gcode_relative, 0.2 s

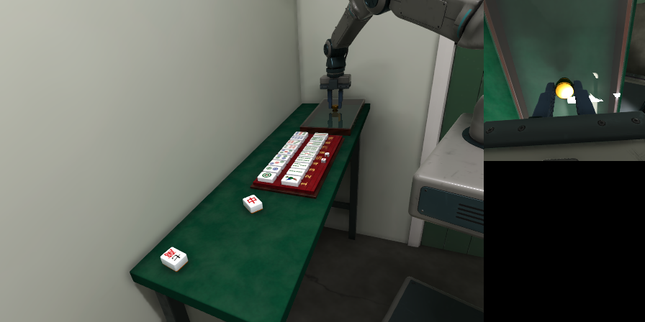R 626 -362 53, 0 0 -100, -96 -29 0, 27. Camera 53 693 421, 68 -59 -44, -70 -70 -14

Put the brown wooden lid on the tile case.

G91 G1 X0.1 Y-0.1 Z3.1 A0.0 B0.0 C0.0 S16.0
